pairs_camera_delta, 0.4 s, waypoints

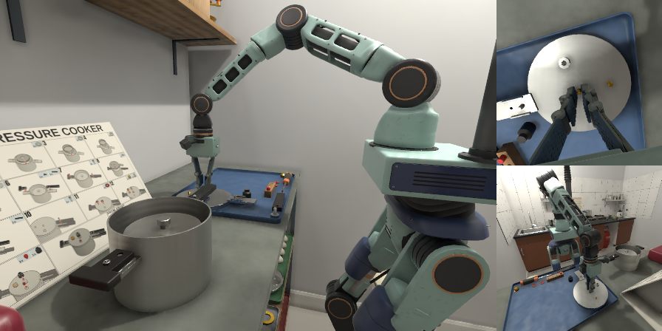R -148 83 869, -2 97 23, -97 -7 24, 11. Base. Camera 1124, 2 -97 -23

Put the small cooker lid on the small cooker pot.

position x=+0 y=-3 z=-1 grip=-11
